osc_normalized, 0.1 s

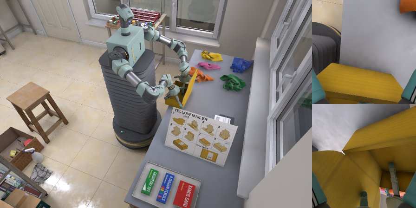R 483 -65 833, 45 16 -88, -47 88 -8, 142, tips 0 -105 130, 92 53 132, -91 53 132. L 454 179 775, -3 29 -96, 78 61 16, 142, tips 0 110 127, 94 -55 129, -101 -58 123. Base. Camera 752 -1171 2036, -27 61 -75, 93 37 -3

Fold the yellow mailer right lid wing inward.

[-0.005, -0.010, 0.034, -0.001, -0.001, -0.025, -1.00, 0.000, 0.015, 0.009, -0.023, -0.014, 0.017, 0.031, -0.014, 0.023, 0.000, 0.000, 0.000, 0.000, 0.000, 0.000, -1.00, 0.000, 0.000, 0.000, 0.000, 0.000, 0.000, -0.007, -0.004, -0.008, 0.000, 0.000, 0.000]
